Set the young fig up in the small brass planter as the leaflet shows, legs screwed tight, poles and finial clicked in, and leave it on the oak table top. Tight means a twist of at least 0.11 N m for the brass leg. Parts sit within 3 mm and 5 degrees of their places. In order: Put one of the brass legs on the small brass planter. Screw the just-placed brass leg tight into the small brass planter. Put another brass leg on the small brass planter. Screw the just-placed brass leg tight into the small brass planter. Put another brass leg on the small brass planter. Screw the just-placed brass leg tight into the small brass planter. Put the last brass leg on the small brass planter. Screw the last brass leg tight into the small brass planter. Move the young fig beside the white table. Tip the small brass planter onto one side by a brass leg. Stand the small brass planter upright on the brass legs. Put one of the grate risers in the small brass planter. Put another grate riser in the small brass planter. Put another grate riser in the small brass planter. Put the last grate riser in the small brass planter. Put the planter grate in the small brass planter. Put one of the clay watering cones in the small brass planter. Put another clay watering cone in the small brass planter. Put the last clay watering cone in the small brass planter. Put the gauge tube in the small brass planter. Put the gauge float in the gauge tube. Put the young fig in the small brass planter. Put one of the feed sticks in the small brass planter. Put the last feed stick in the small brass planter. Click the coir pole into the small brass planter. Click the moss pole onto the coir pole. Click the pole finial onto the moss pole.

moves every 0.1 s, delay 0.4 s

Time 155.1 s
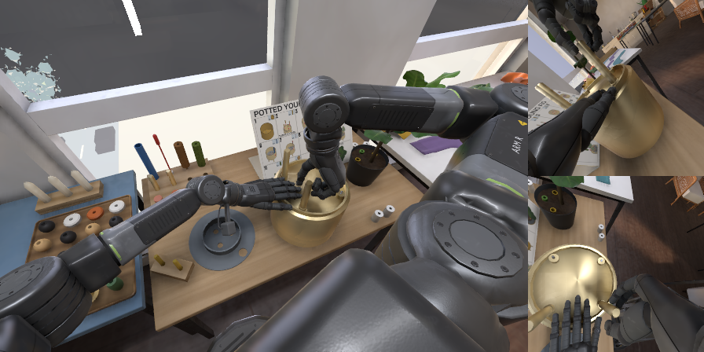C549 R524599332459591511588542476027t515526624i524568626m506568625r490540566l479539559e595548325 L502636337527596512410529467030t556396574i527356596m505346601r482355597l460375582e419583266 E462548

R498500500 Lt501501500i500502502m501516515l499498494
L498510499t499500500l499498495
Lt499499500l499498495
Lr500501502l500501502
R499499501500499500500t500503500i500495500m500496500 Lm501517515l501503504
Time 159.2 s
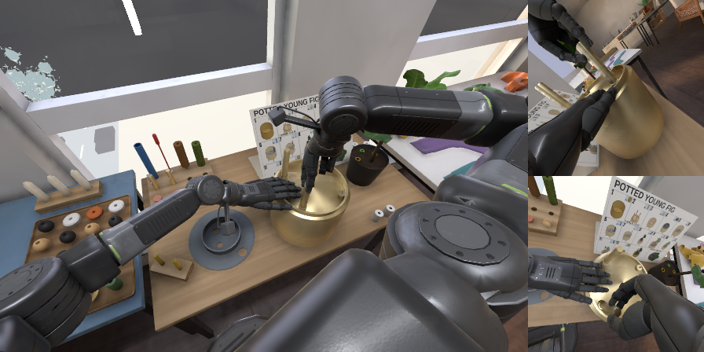C549 R524599332493591460515541590012t514536623i523562625m505565625r490543556l478542551e602546318 L502636337527595511411530466030t556396574i526357597m504347602r482355597l460378586e419583266 E462548

R499500500499504501500t499500500i499500500m499500500 Lm501518516
R499500500499497500500t500499500i500501500m500501500
R498499500499484499500t500499500i500501500m500502500 Lr500499498l500502502
R497500500499468499500t500498500i500502500m500503500 L496511498r500498497l500501501
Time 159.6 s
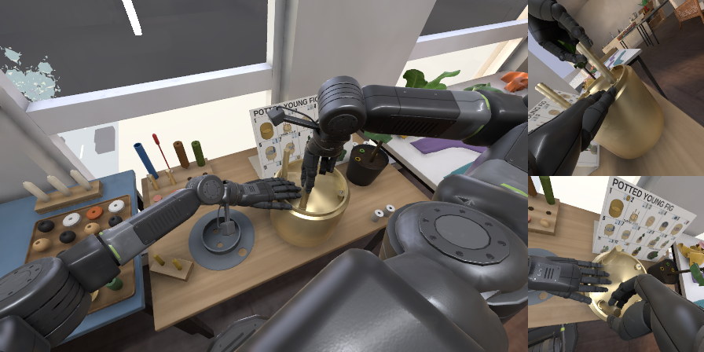C549 R524599332493591459515541590013t515535623i524563625m505565625r490543556l478542551e602546318 L502635337527595512411530467029t555396574i526357597m504347602r482356598l460376584e419583266 E462548

R497500500499455500500t500497500i500503500m500504500 Lr500498498l500502502
R497499500500448500500m500501500 Li501501500m502517515r500499499l500501500
R497499499500446500500t500496500m500499500r500499501l500499501 Lm502516515r500498497l500502501
R497500499500446500500t501496500m501498500r500499502l501497503 L496510498i501500500l500502501
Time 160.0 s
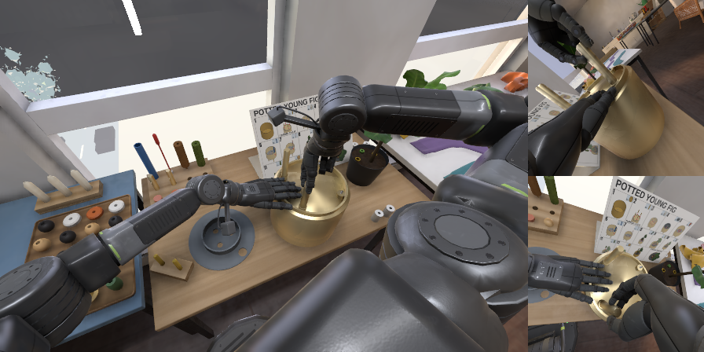C549 R524599332499591458504542591017t514533623i524565625m505567625r490543556l478542551e602546317 L502635337527596512410530467029t555396574i526357598m504348603r483356599l460377585e419583266 E462548

R497500499500446501500r500498506l500499504 Lm502516514l499501500
R498499498500446501500t501497500m501500500r500499504l500499503 Lr500499498l499500499
R498499498500446500500t500498501r500497504l500500505 Li499500500l499500498
R499500498500446500500t500499501r500498503 Lm501515513r500499498l499499497
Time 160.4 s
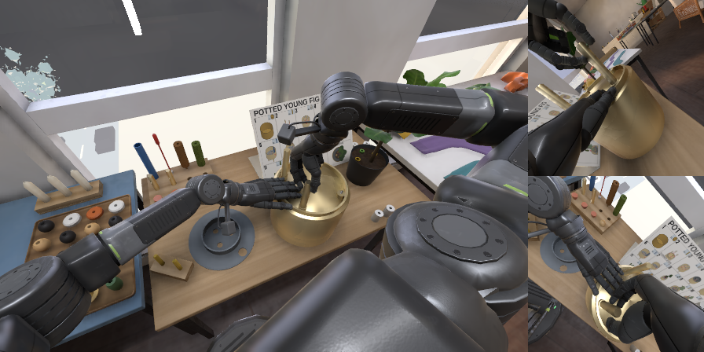C549 R524599332524590465449543575022t514530624i524568625m505568625r490543556l478541551e603546317 L502635337527596512410529467029t555396574i527358597m504347603r483355597l461377585e419583267 E462548

R499500498500446500500r500499503l501500504 Ll499499496
R500499498500446500500 Lr499498498l499498496
R500499498500446500500r500501502 Lm502515514r499498497
R501500499500446500500 Ll500501502
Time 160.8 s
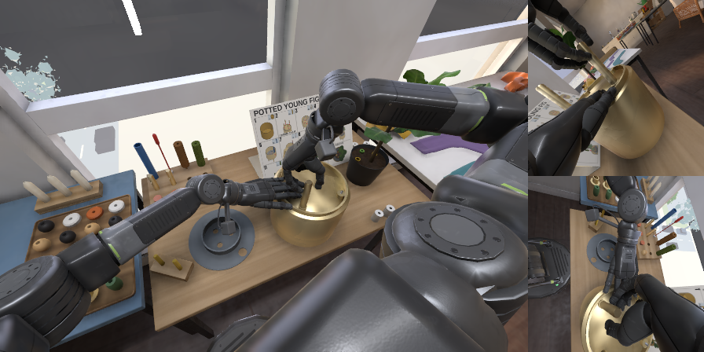C549 R524599332542591496410542509027t515526624i524568625m506568625r490539562l478539557e601546319 L502635337527596512410529467029t555396574i527357597m504348603r483356599l460377585e419583267 E462548

R501500499500447500500 Lr499499498l501502503
R501499499500446499500r500500501 L498509499t499500500r499499497l501502503
R501499499500445499500 Lr499499497
R501500500500446500500 Lr499499497
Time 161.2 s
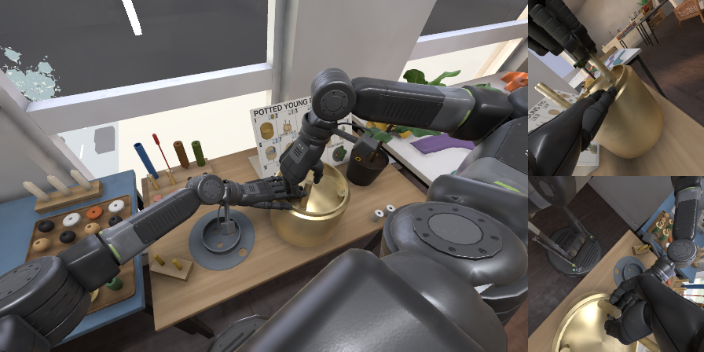C549 R525599332532591527430542443026t515526625i524568625m506568625r490540565l479539560e598548322 L502635337527596511410529466030t555396574i527356596m504346601r483355598l459375581e419583266 E462548

R501500501500446500500e496500505 Lt498500501i500501501r499499496l500501501
R501499501500447500500 L497510498t497500501m501517516r499498495
R501499501500447499500 Ll500501502
R501500501500446499500 Lt497499500i500501502r500501502l500501502
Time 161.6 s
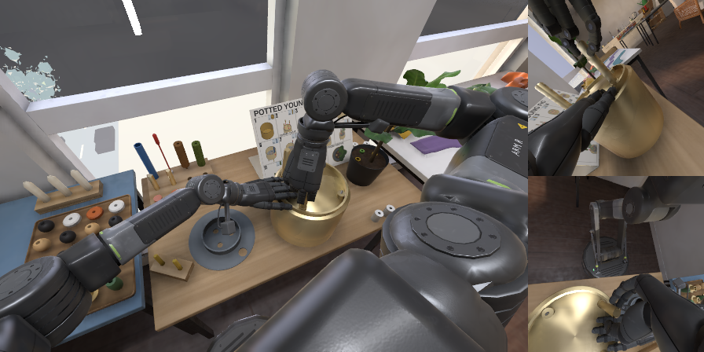C549 R524599332509591542481542411026t515526625i524568625m506568625r490540566l479539560e596549325 L502636337527596511410529466030t556396574i527356596m505346601r483355598l460377584e419583266 E462548

R501500502500446500500 Lt499499500r501502504
R500499502500454500500 Lm501518516
R500499501500465499500 Lt498499500i501500500
R499500501500479499500 Lt499500500m501518516
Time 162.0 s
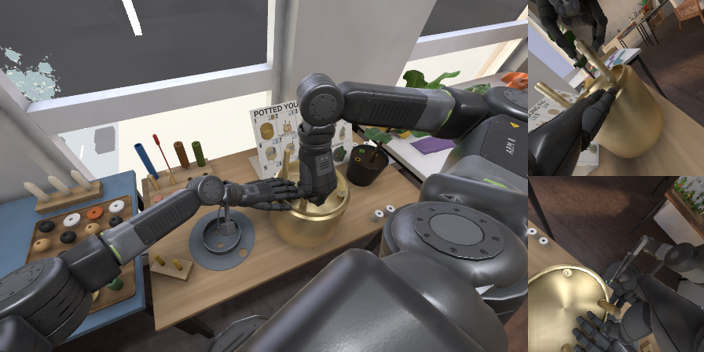C549 R524599332474591533556542429026t515526625i524568625m506568625r490540566l479539560e594550327 L502636337527596511410529466031t554396575i527356596m504346601r482353593l460376584e419583266 E462548

R499500500500491500500 Li500501501
Li500501500l500502502
R499499500 Lt499499499r500501501
Lt498499499i500502502m501518516
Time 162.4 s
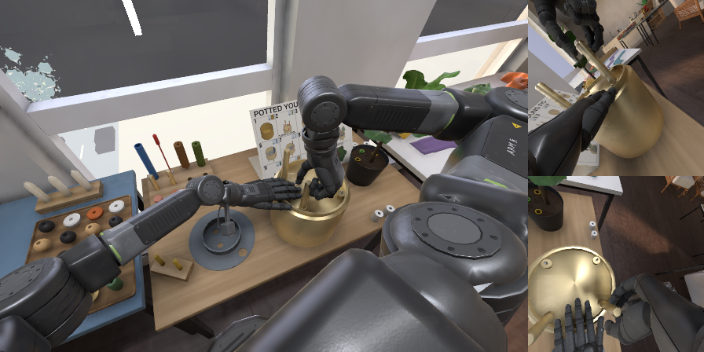C549 R524599332460591512587542473026t515526625i524568625m506568625r490540566l479539560e595550326 L502636337527596512410529467030t555396575i527356596m504346601r482355597l460376584e419583266 E462548

Rt500504500i500497500m500497500 Li499502503m501518517
R499499501500497500500t500506500i500495500m500491500 Lt498499500r500501502l500502502
R499499501500495500500m500496500
R498499501500496500500t500505500i499501500m500501500
